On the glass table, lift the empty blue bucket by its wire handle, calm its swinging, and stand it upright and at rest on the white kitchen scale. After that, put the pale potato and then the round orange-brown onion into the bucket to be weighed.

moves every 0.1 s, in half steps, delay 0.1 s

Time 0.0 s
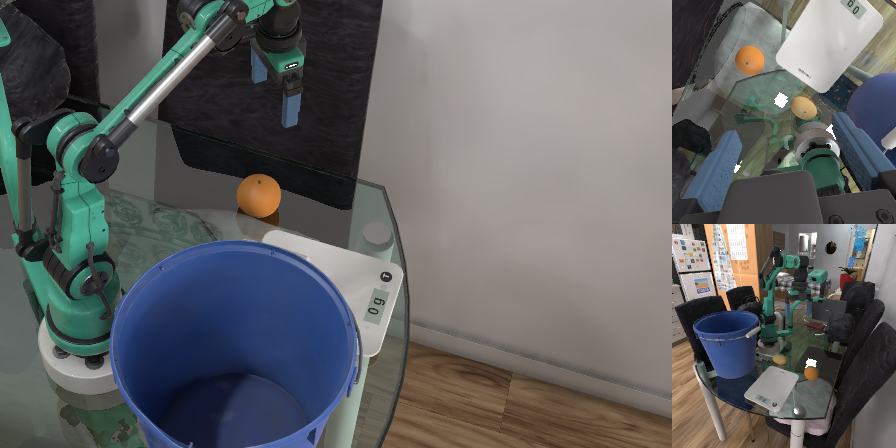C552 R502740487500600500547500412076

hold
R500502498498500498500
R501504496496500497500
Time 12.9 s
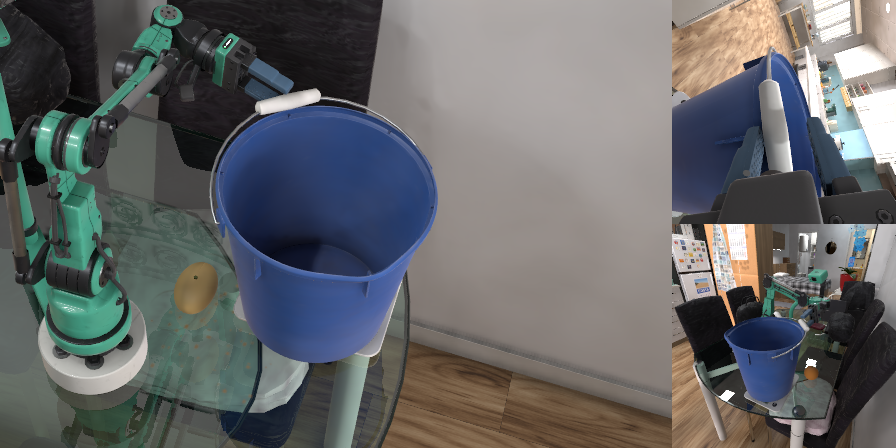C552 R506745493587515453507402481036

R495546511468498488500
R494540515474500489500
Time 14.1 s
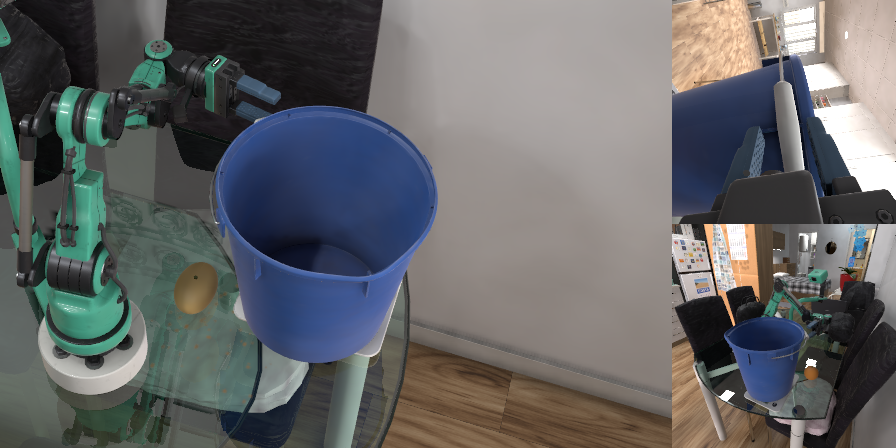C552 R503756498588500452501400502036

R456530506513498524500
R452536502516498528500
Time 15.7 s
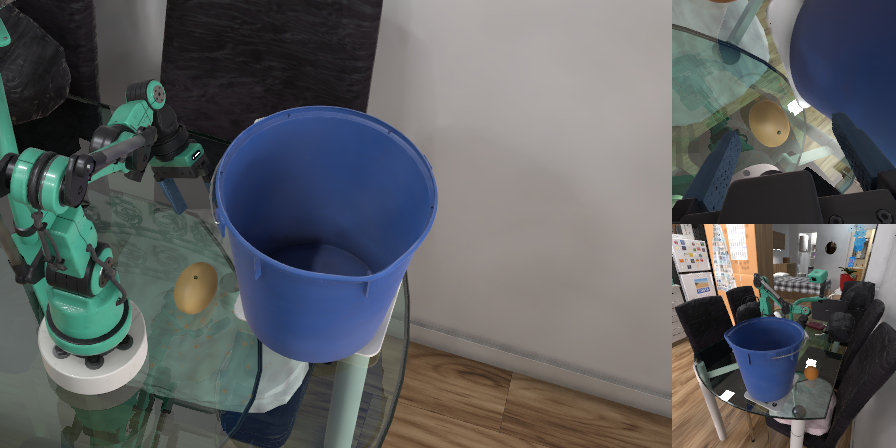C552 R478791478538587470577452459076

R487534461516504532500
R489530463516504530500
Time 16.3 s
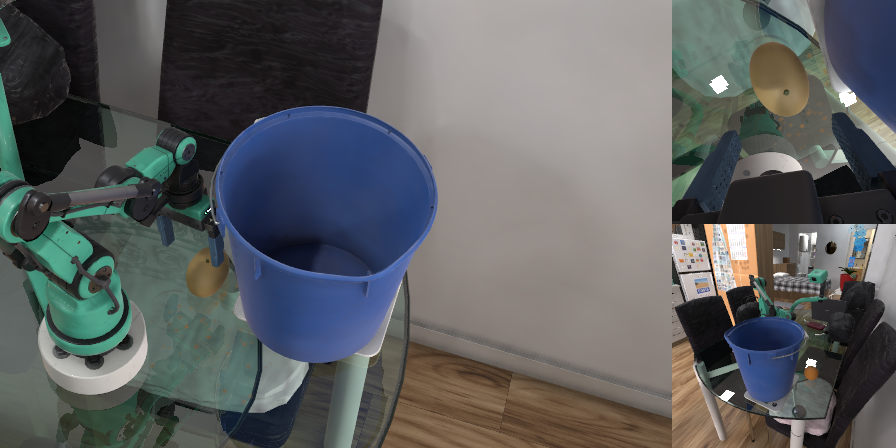C552 R476799468509598484585484449076

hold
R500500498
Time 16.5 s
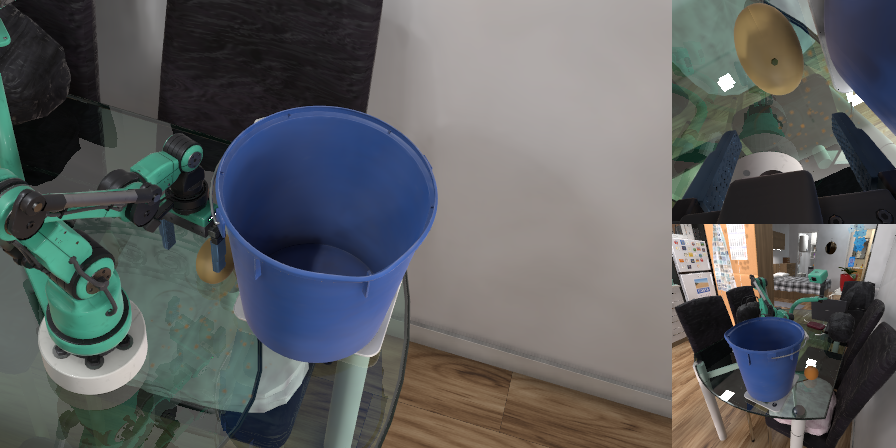C552 R476800467506599485585487449076

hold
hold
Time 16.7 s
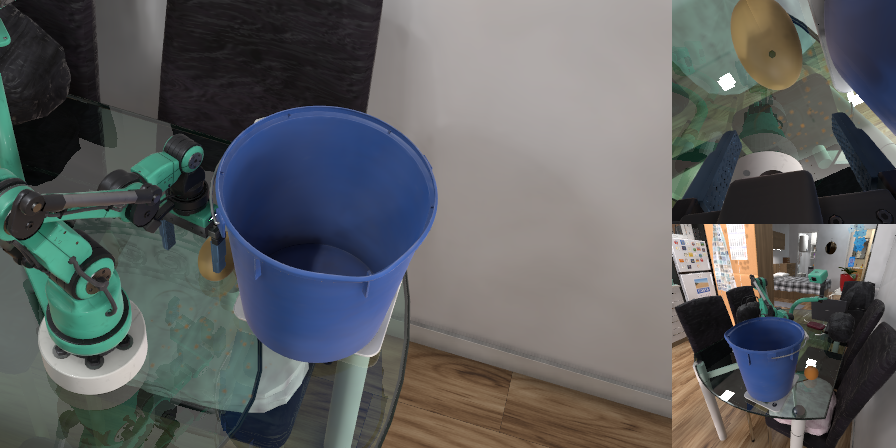C552 R476800467506599485585487449076

R503502510496496501496
R507502521494492501500
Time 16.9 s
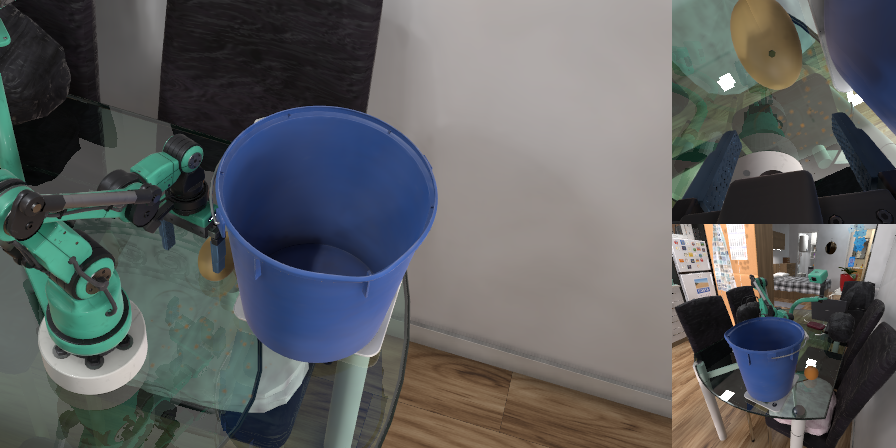C552 R476800467506599485585487449076

R513506537490484501500
R520512546484478504500
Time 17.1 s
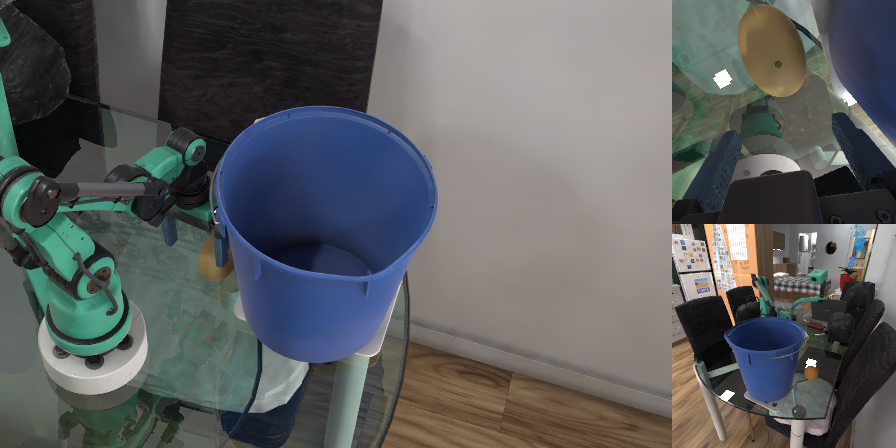C552 R477800470506598482587486453074

R524522545482474504500
R525532535482472504500
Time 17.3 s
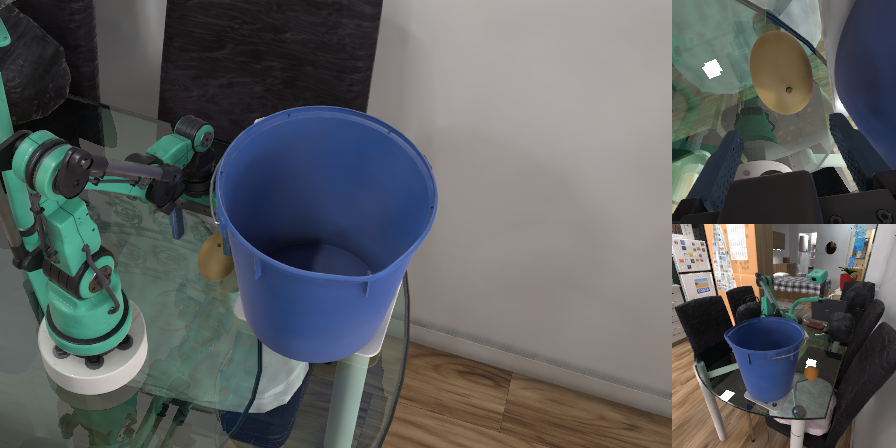C552 R479801474507597478590485460072

R523542519486476504500
R517544504490486501500
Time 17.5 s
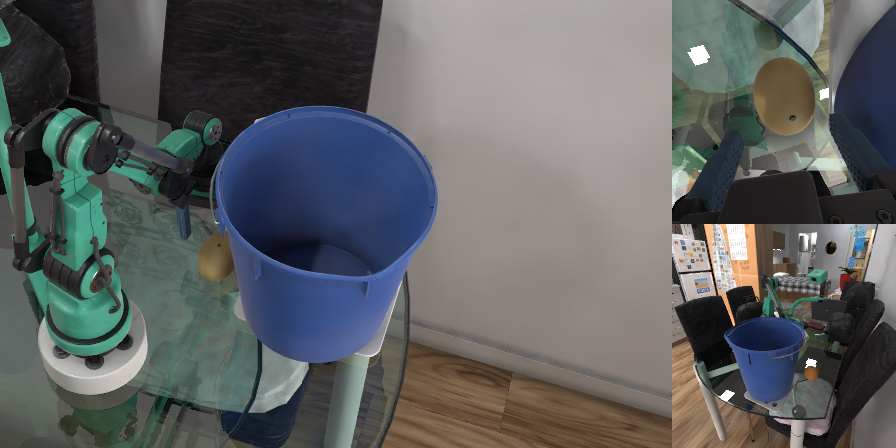C552 R482805478508596472594484471072

R510538497496494501500
R505528495
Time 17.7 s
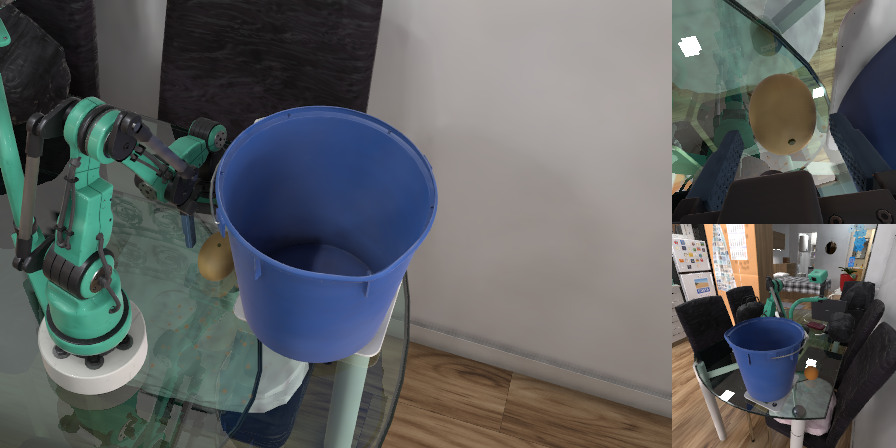C552 R484811478509594468596483477072

R503518496500500500500
R501512496
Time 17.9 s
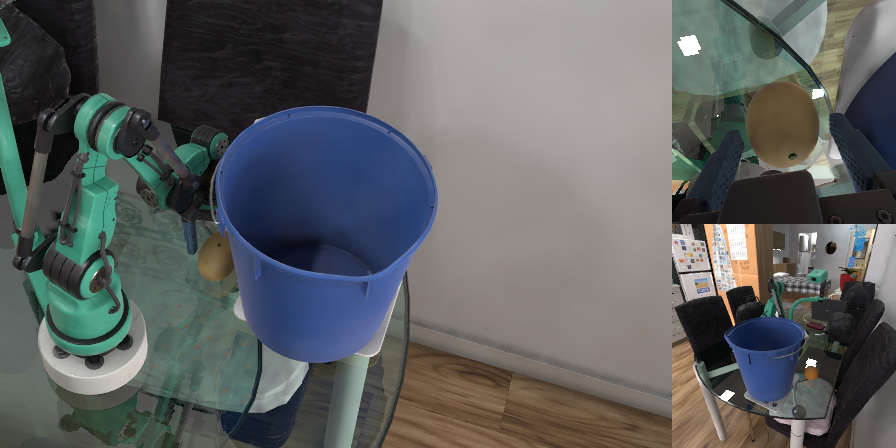C552 R484814478509595469596484478072

hold
hold
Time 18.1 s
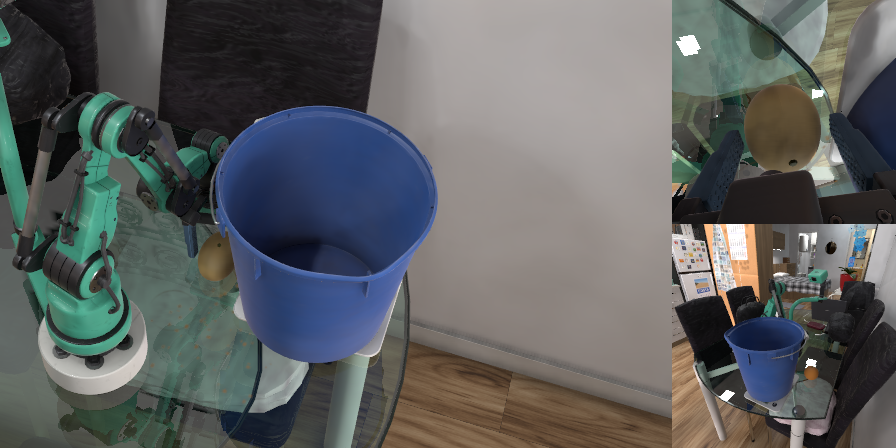C552 R484815477509594468596484478072

hold
R500500500500500500460
R500500500500500500460
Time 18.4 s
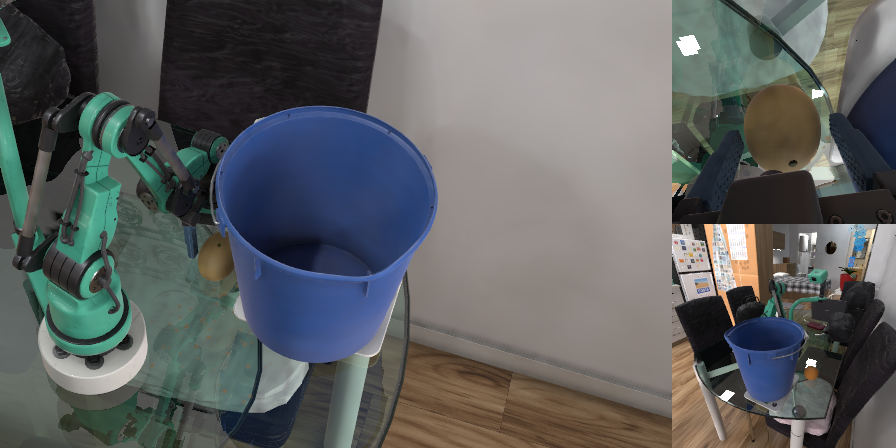C552 R484815477509594468596484478072

R500500500500500500460
R500500500500500500460
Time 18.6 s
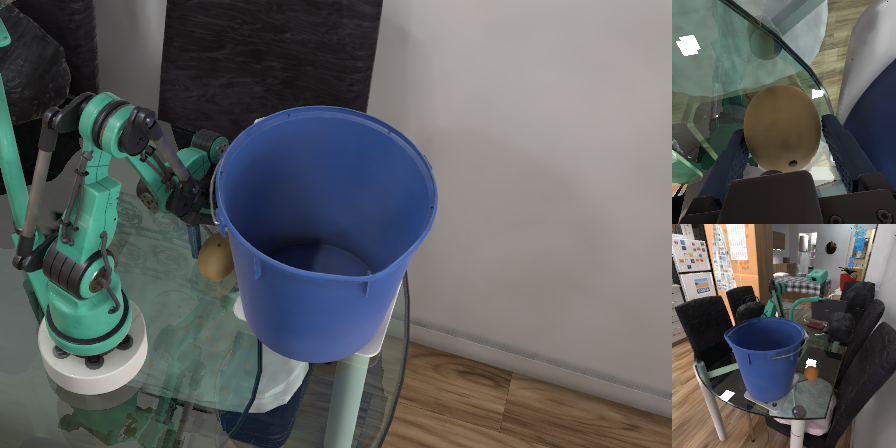C552 R484815477509594468596484478059

R500500500500500500490
R500500500500500500490
R500500500500500500490
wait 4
R499490506
R497476510
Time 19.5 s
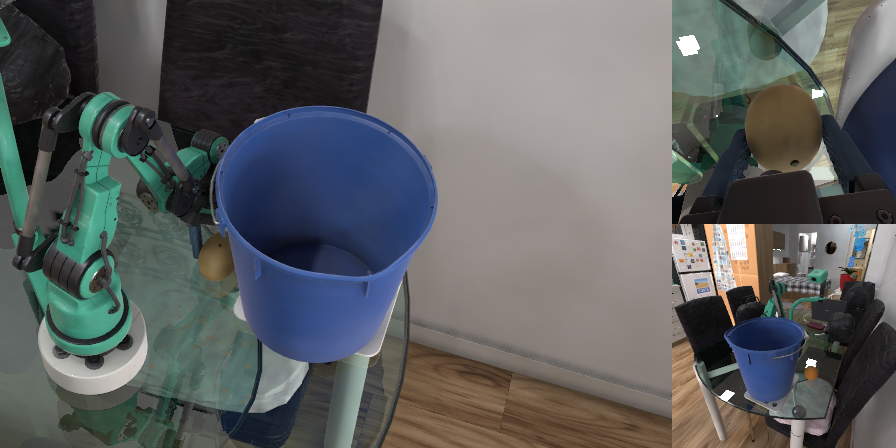C552 R484815477509594468596484478056

R496454519
R493434525500500502500
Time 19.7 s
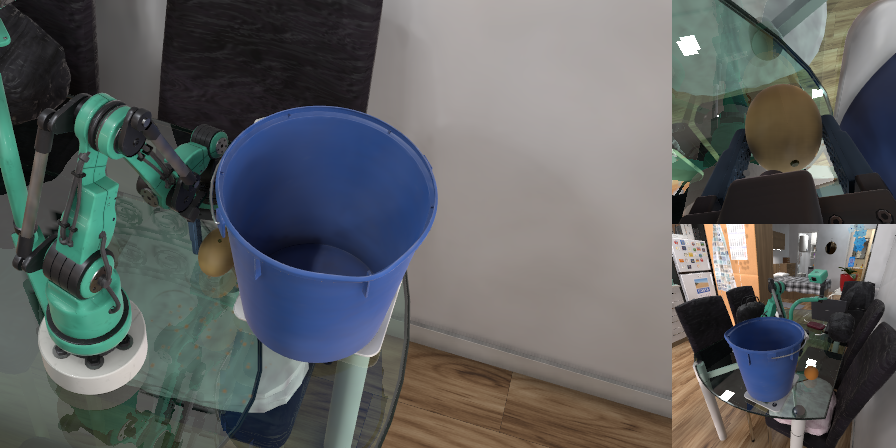C552 R484812478509594468596484478056

R488418532503500504500
R484408534503502504500
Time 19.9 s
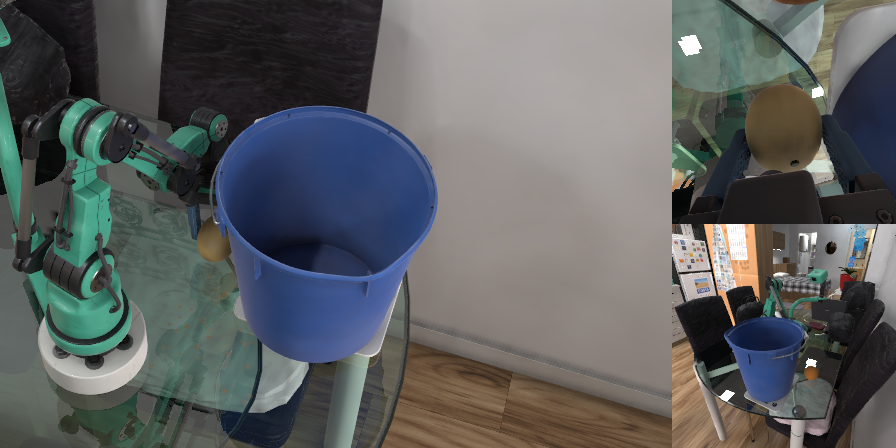C552 R484805481508595468596484478056

R482402535503502504500
R484402530504502503500
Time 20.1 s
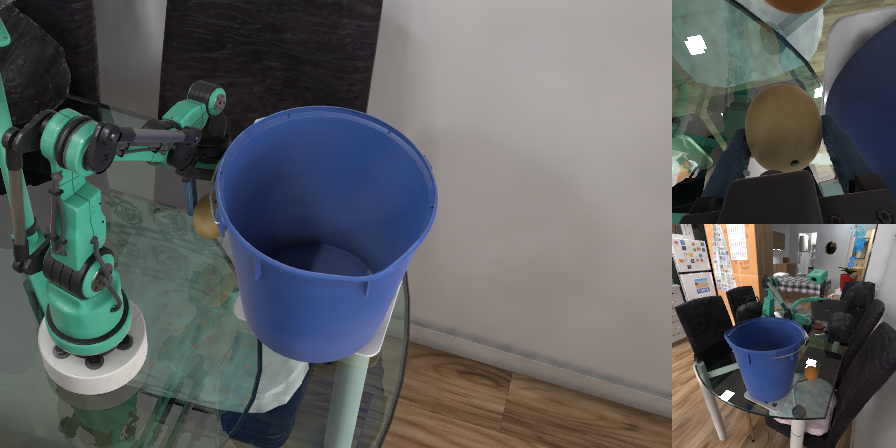C552 R482798484507595469596485477056

R486400530505504505500
R490398528503504506500
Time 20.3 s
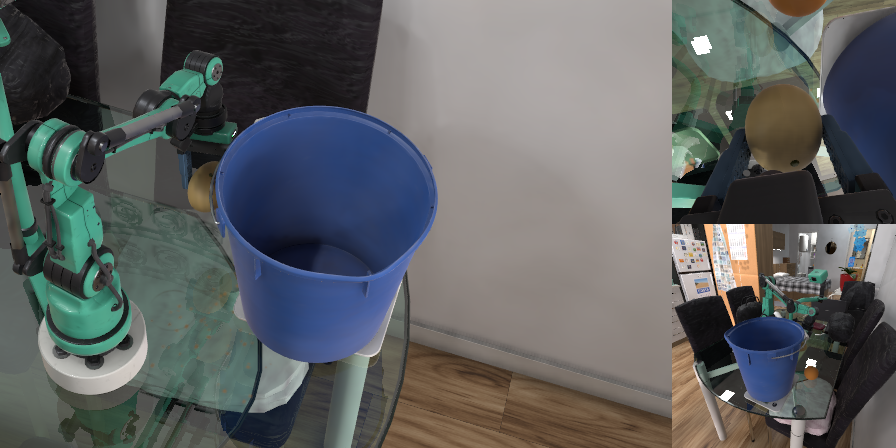C552 R480785488505595471596487476056

R495398521503504506500
R502398514503504506500
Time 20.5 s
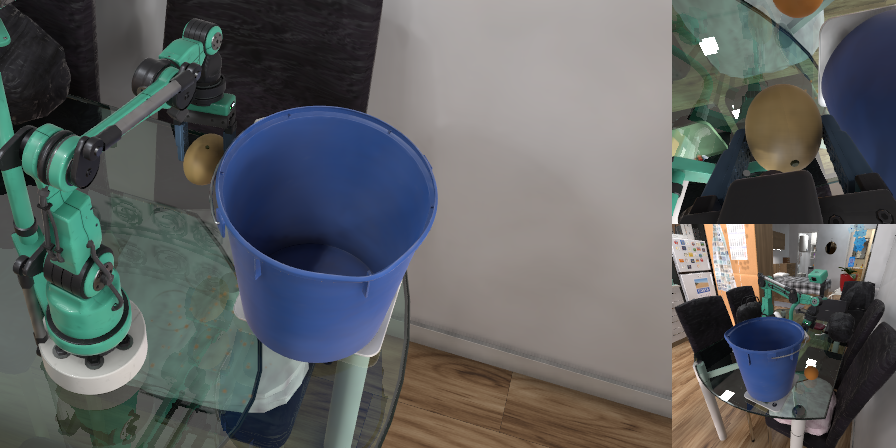C552 R479773491503596472596490475056

R515400504503506504500
R527402492503506504500
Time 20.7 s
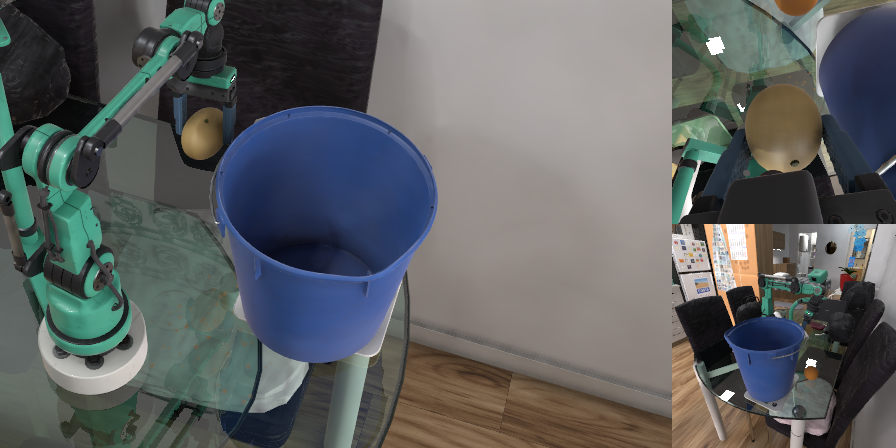C552 R479762493500596473596492473056

R542414478503508504500
R558426464500510502500
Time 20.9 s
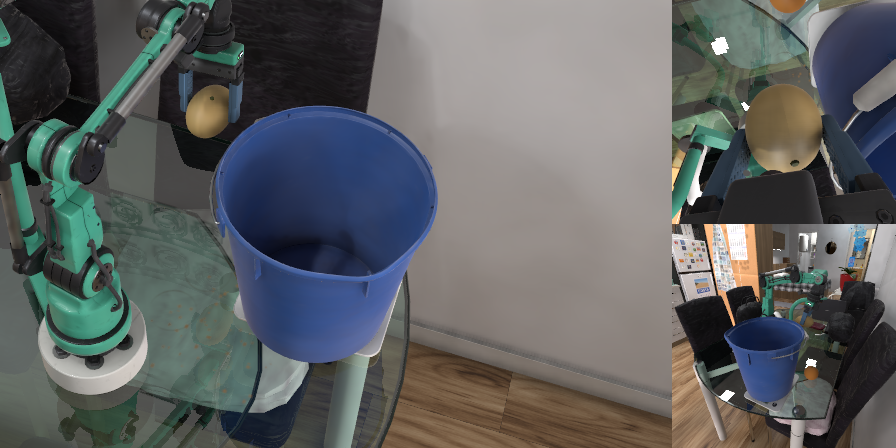C552 R481754493499596474595493471056

R570452450500510500500
R579476441500510500500
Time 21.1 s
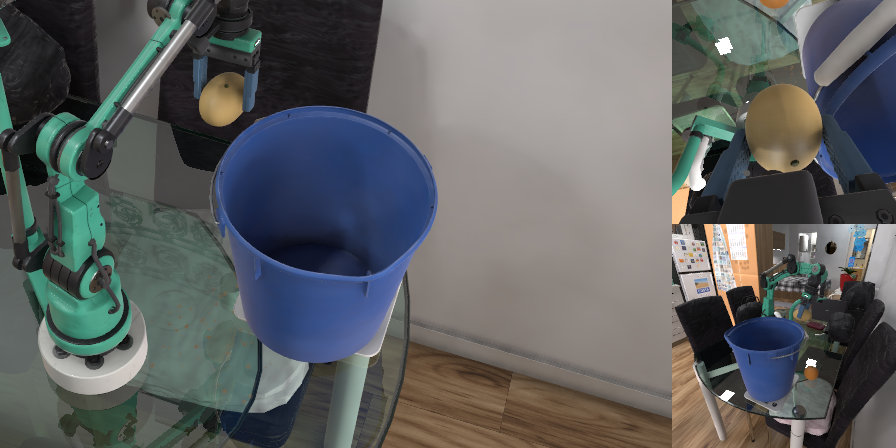C552 R487743489496597474594495467056

R581508441500512500500
R580534447502512500500
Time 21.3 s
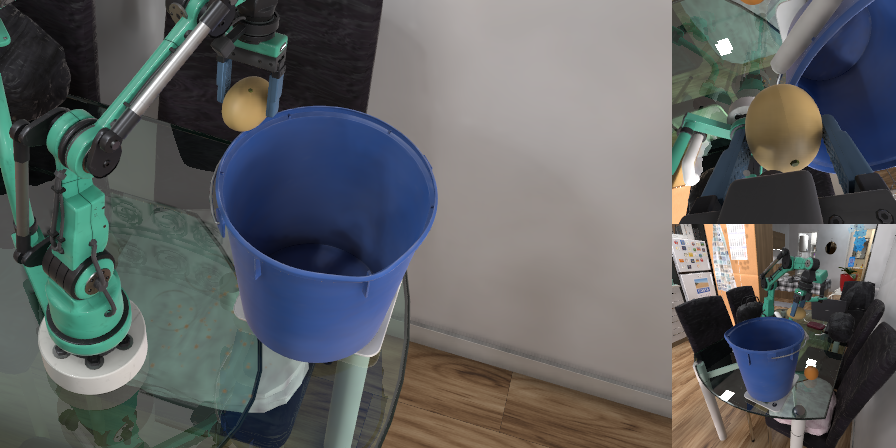C552 R493740484495597475593495464056

R575556454502512500500
R565570461502512500500
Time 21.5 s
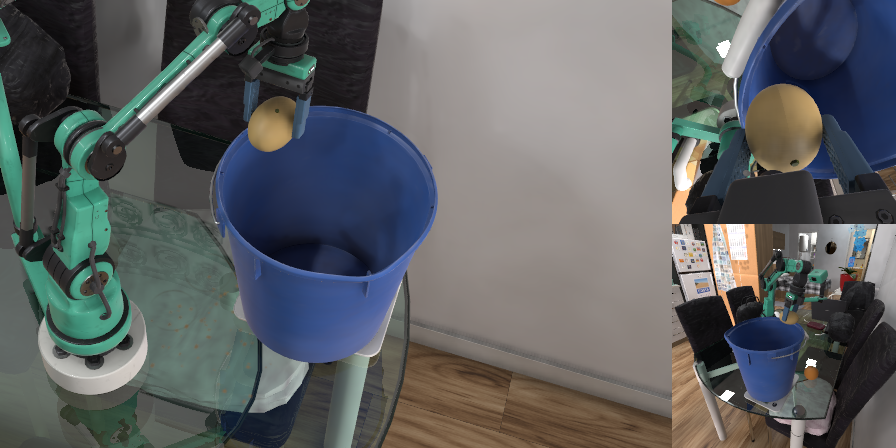C552 R504744476493597476591496459056

R560582466502512500500
R553586471502512500500
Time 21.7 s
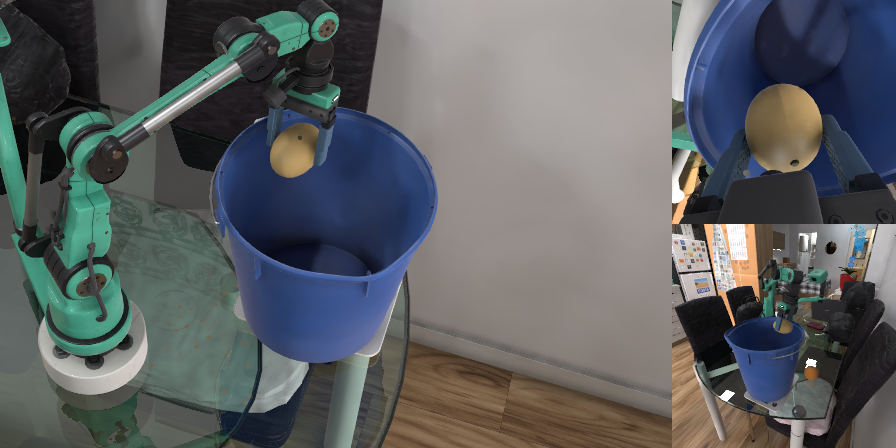C552 R511751472492597477589496455056

R547592474504510499500
R541594476504510499500
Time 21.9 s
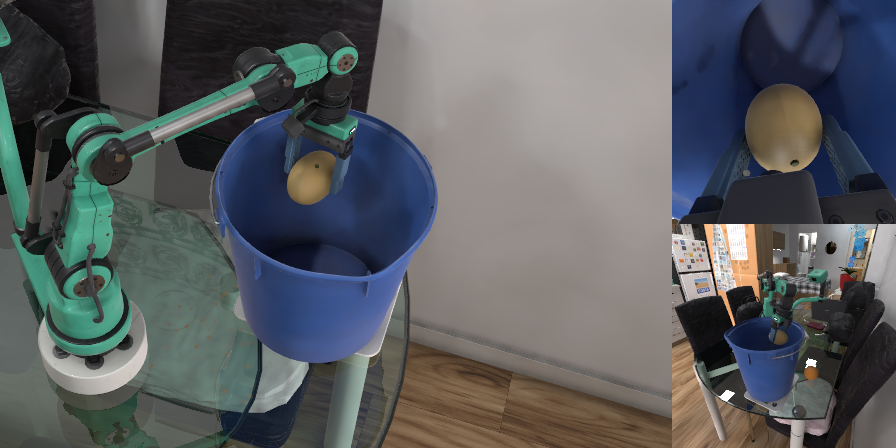C552 R515758469491597478588497452056

R536592479504510499500
R534594481502508500500
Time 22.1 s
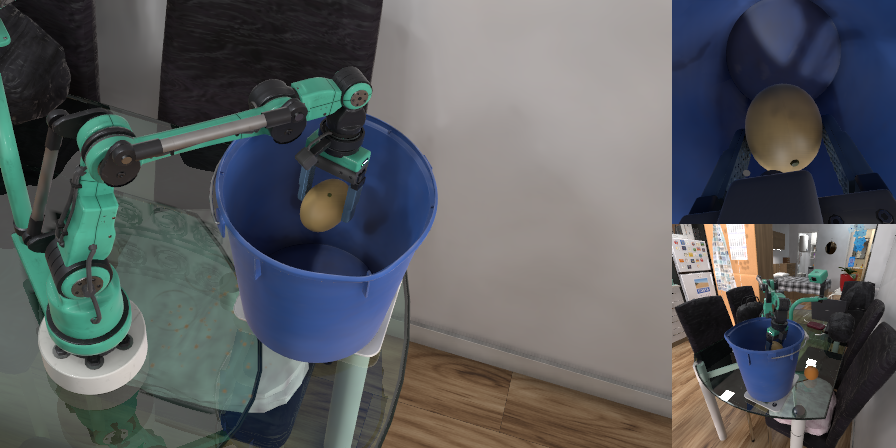C552 R521771466490598480585498448056

R534590481502508500500
R534588481504508499500
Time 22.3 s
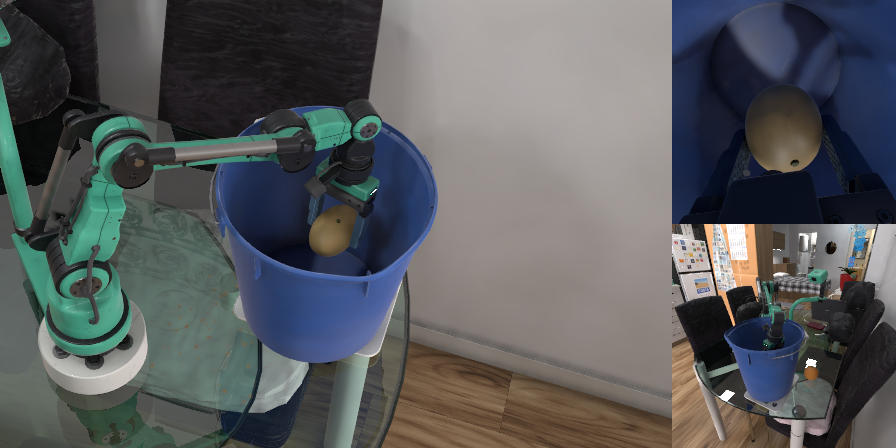C552 R525782464490598481583498445056

R528580484502506500500
R521572489502504500500
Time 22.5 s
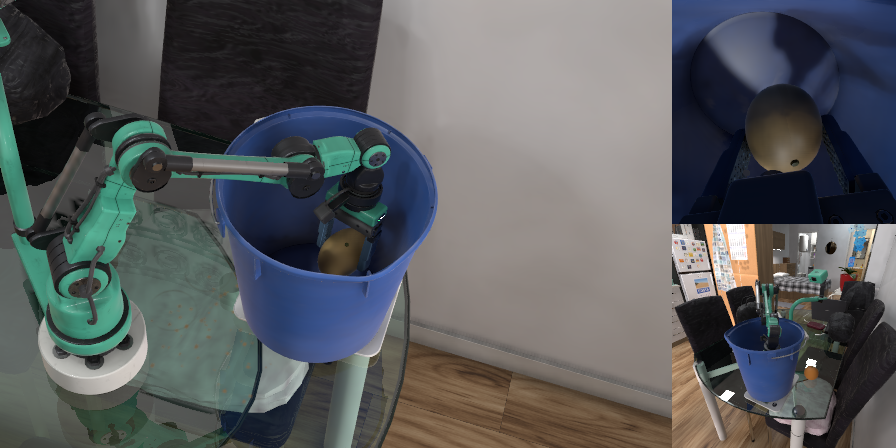C552 R529791462489598483582499442056

R513558492
R507544495
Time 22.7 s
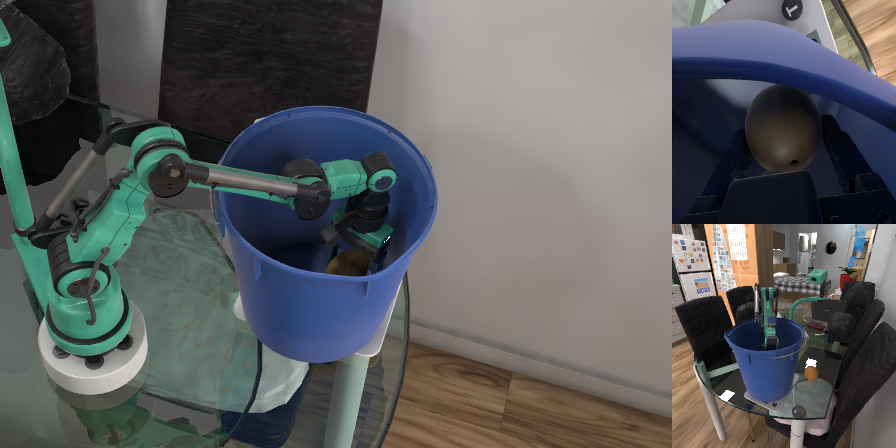C552 R531800460489598484581499441056

R504530497
R500520500500502500520
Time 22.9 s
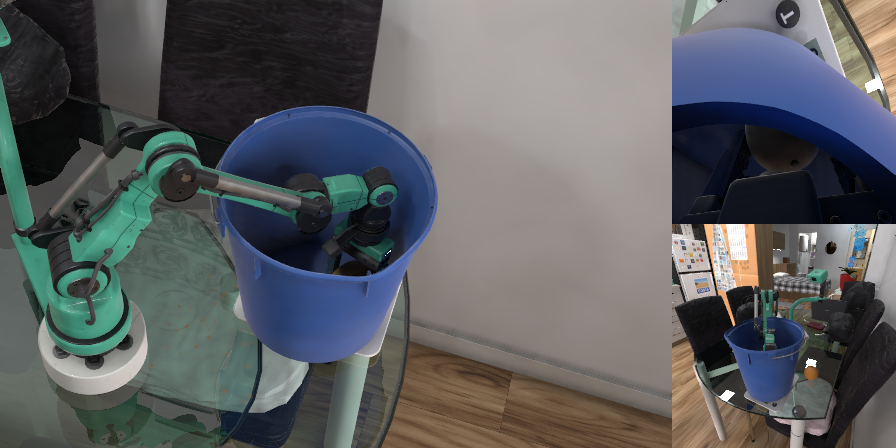C552 R532804460489598484581499441056

hold
hold
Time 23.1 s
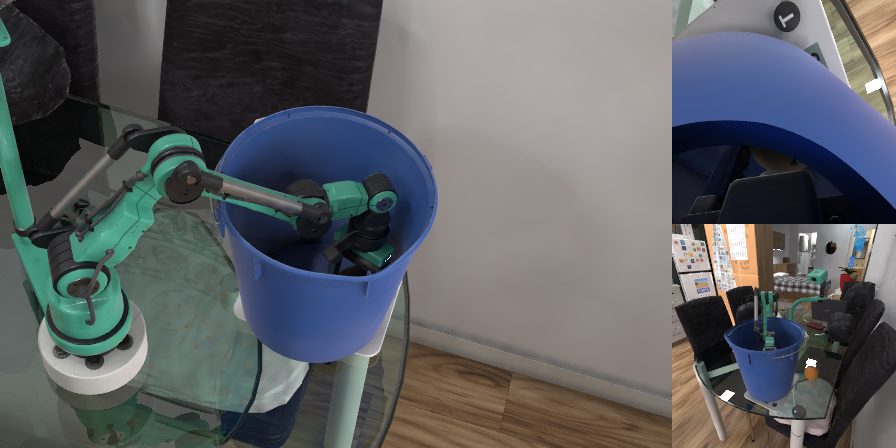C552 R532807459489598484580499440056

hold
hold
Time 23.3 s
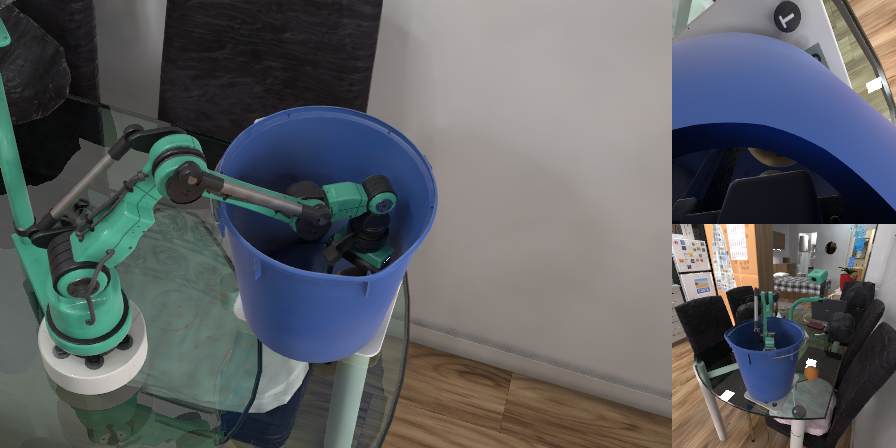C552 R532807460489598484580499440076

hold
R500490500
